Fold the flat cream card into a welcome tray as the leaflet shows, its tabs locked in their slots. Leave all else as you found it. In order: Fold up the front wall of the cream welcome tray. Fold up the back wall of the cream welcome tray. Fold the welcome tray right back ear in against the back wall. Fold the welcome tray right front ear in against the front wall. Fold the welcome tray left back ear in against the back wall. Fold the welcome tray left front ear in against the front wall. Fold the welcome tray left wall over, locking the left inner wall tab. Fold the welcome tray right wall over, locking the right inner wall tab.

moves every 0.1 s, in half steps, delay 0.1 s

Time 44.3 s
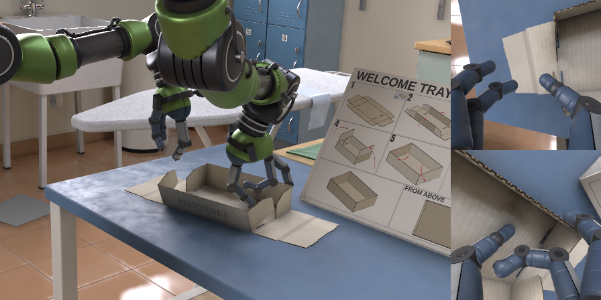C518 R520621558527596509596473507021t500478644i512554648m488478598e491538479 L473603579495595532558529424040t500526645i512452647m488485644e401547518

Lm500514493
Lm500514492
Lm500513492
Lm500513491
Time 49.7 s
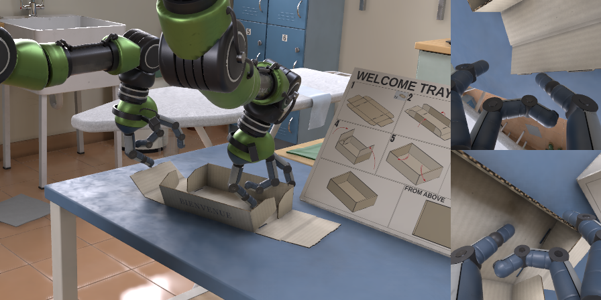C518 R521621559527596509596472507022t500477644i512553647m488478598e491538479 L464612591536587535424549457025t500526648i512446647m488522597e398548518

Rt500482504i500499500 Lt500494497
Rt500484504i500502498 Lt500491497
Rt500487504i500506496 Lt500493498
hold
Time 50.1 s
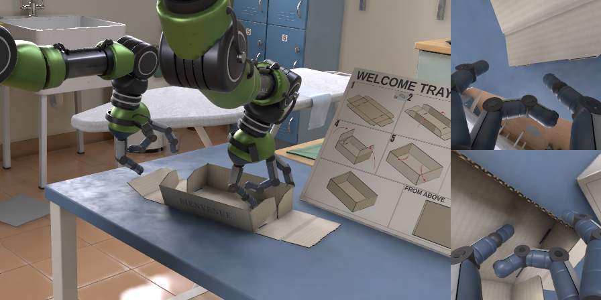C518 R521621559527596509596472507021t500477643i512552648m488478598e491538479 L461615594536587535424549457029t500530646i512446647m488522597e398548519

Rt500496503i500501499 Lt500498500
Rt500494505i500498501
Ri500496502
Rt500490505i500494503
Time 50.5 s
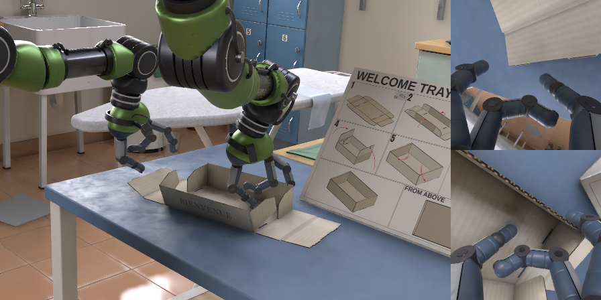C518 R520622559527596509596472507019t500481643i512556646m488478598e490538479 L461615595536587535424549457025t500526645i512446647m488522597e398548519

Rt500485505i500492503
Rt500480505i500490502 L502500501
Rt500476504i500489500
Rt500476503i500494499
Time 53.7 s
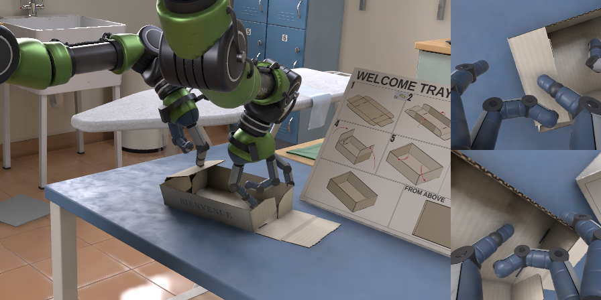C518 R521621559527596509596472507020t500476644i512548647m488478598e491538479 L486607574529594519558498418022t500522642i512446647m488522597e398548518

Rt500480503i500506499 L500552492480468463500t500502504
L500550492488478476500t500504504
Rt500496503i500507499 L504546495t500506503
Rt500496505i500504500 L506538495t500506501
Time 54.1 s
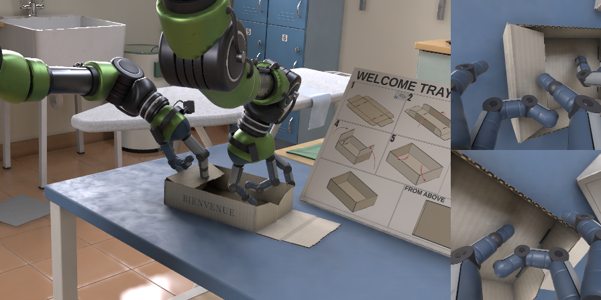C518 R521621559527596509596472507022t500477643i512552647m488478598e491538479 L486615572547587513570472435024t500525647i512446647m488522597e393549514

Rt500496504i500501500 L506540493t500503499m500499504
Rt500492505i500497501 L507540492t500500496m500497509
Rt500485505i500493501 Lt500496496m500495512
Rt500479505i500490501 Lt500496498m500495512
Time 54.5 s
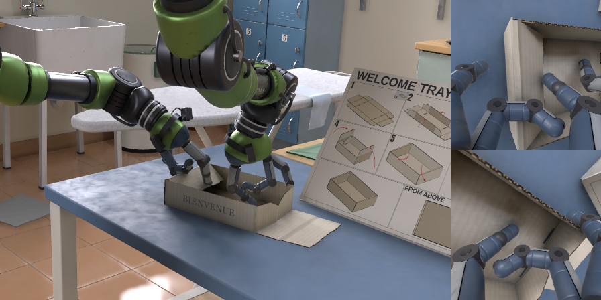C518 R519622559527596509596472507018t500483644i512558646m488478598e490538479 L487618573549586513571470436027t500530647i512446647m488525589e394548515

Rt500476504i500488501 Lt500497500
Rt500476504i500488500
Rt500476503 Lm500495512
hold
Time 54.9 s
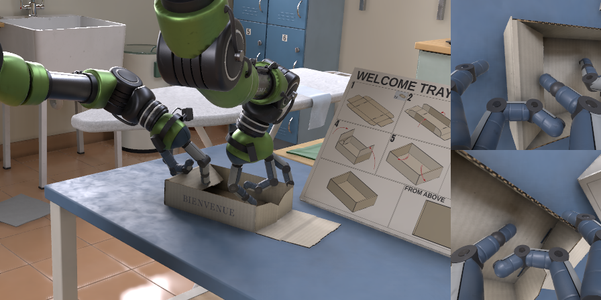C518 R520621559528596509596472507019t500479644i512552647m488478598e491538479 L487618572548587513571471436024t500526645i512446647m488524590e394548515

L504520493
L502496492
L502486494502498501500m500495512
L499486498505496506500m500495512
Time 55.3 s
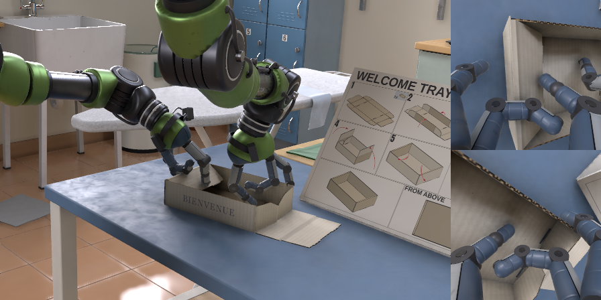C518 R521621559528596509596472507020t500477644i512549646m488478598e491538479 L487617572547587513571471436024t500526645i512446647m488523594e394549514

L495492503505494518500m500495510
L489500507506490535500t500500501m500498504
L486510511505486545500m500502496
L486518512505486547500m500504491
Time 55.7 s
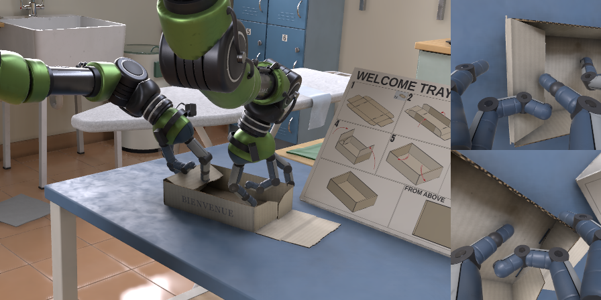C518 R521621559527596509596472507020t500476644i512549646m488478598e491538479 L486615572538591516576479438027t500526645i512446647m488518605e393549513

L489518509504488537500t500498500
L494514507502494521500t500497500
L497508503t500496499
Lt500495498
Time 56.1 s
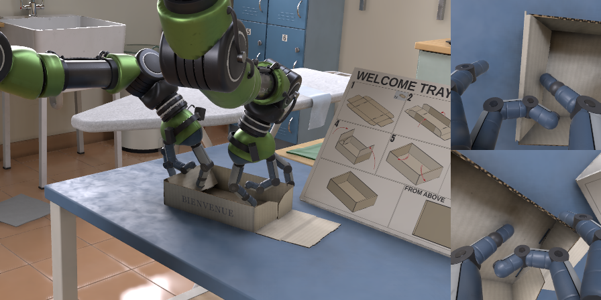C518 R521621559527596509596472507020t500476644i512548646m488478598e491538479 L483618573515597520583499444025t500527646i512446647m488522596e397548516

Lt500495497
hold
hold
Lt500490501i500517500
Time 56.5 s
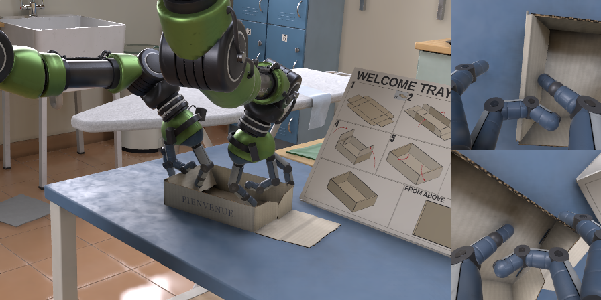C518 R521621559527596509596472507020t500476644i512549646m488478598e491538479 L483618574514597520583500444022t500524644i512446647m488523595e398548516

Li500516501
Li500517500
Lt500495500i500517498m500499502
Li500516497
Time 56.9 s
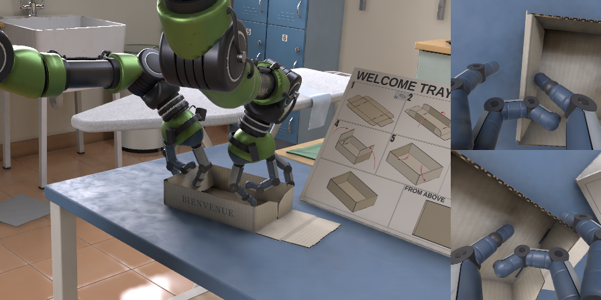C518 R521621559527596509596472507020t500476644i512549646m488478598e491538479 L483618573514597520583500444010t500519646i512461647m488523595e398548516

Li500516496
Lt500496499i500516495
Li500515495
Li500514495
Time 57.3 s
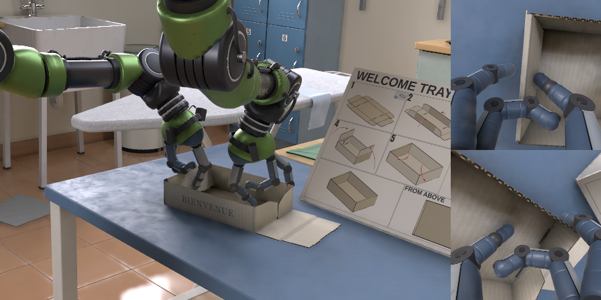C518 R521621559527596509596472507020t500476644i512549646m488478598e491538479 L483618573514597520583500444000t500518647i512481643m488522595e398548516

hold
Li500513495
Li500513494
hold
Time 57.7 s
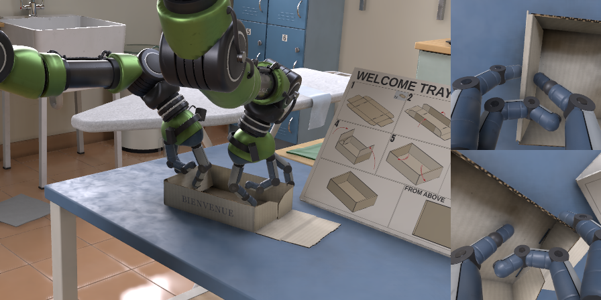C518 R521621559527596509596472507020t500476644i512549646m488478598e491538479 L483618574513597520583500444000t500518647i512489641m488523594e398548516

Li500511495
Lt500494499i500509499
Lt500480493i500513494
hold
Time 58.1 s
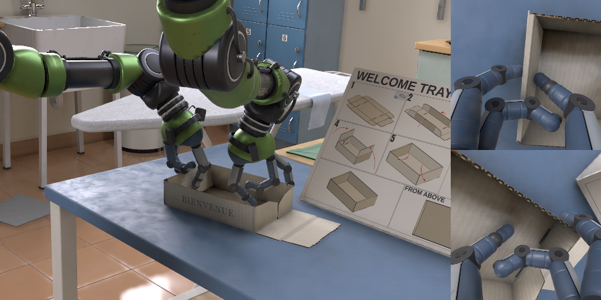C518 R521621559527596509596472507020t500476644i512549646m488478598e491538479 L483618574513597520583500444000t500518647i512490641m488523594e398548516

Lt500484493i500514492
Lt500488495m500498504
hold
hold
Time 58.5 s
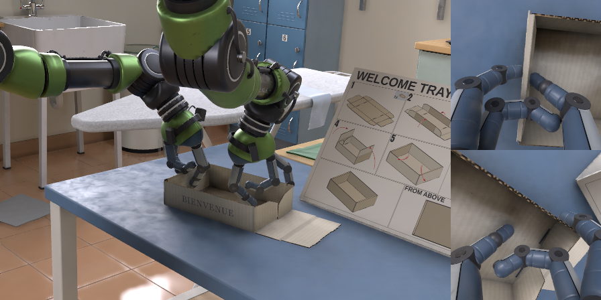C518 R521621559527596509596472507020t500476644i512549646m488478598e491538479 L483618574513597520583500444000t500512646i512490641m488523594e398548516

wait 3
Lt500487495i500512496
Lt500480490i500513494
hold
Li500514493
Lt500483492
Li500515493
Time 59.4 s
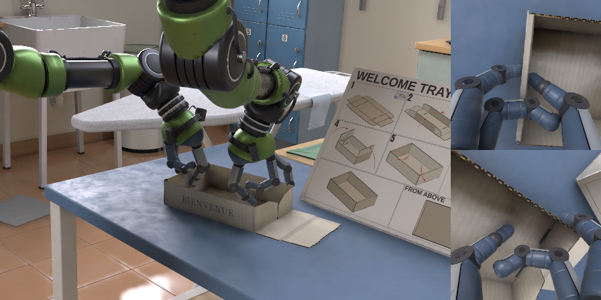C518 R521621559527596509596472507020t500476644i512549646m488478598e491538479 L483618573514597520583500444000t500509645i512489641m488523594e398548516

hold
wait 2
L499512502
L499518502
L498526501
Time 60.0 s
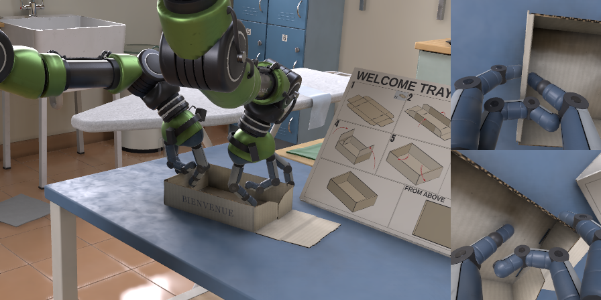C518 R521621559527596509596472507020t500476644i512549646m488478598e491538479 L483618573514597520583500444000t500509645i512489641m488523594e398548516

L498532501
L498534501
hold
L498518501
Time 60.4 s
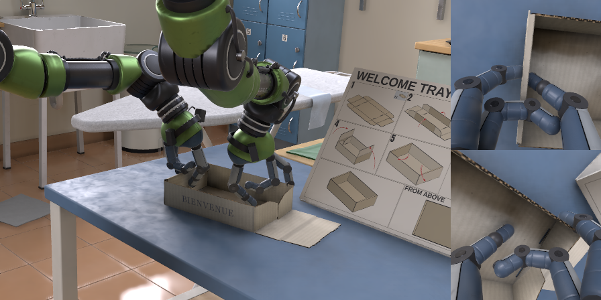C518 R521621559528596510596472507020t500476644i512549646m488478598e491538480 L483619574514597520583499444000t500508644i512490640m488523591e398548517

L498502501
L498500501
hold
hold
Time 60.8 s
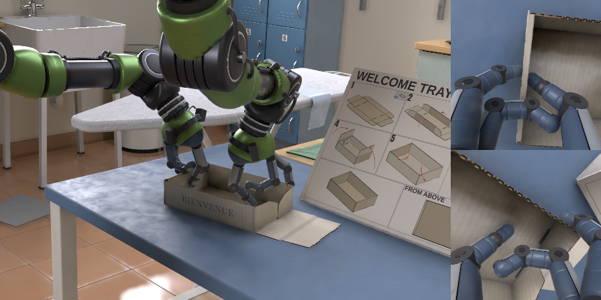C518 R521621559527596509596472507020t500476644i512548646m488478598e491538479 L483618574513597520583500444000t500508645i512490641m488523593e398548516

hold
L499502502t500512500i500493498m500499500
Lt500509498
Lt500507497i500493498
Lt500508497i500492499
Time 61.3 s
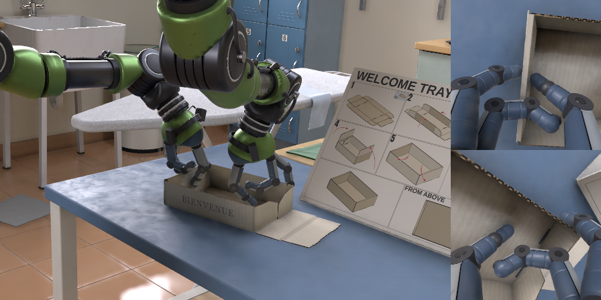C518 R521621559527596509596472507020t500476644i512548646m488478598e491538479 L483618574513597520583500444000t500516644i512486639m488522593e398548516

Lt500512500i500490501m500500501
Lt500518502i500489501
Lt500521503i500488501
Lt500513504
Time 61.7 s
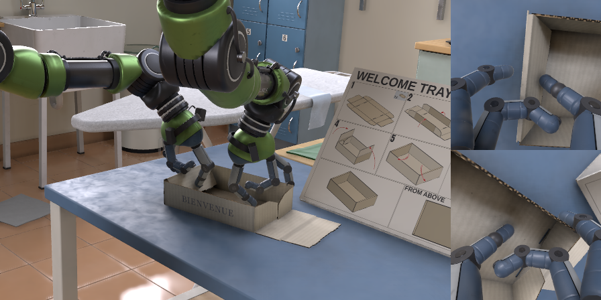C518 R521621559527596509596472507020t500476644i512549646m488478598e491538479 L483618574514597520583500444013t500529643i512475639m488522593e398548516

Lt500499503
Lt500489501
Lt500482498
Lt500477495
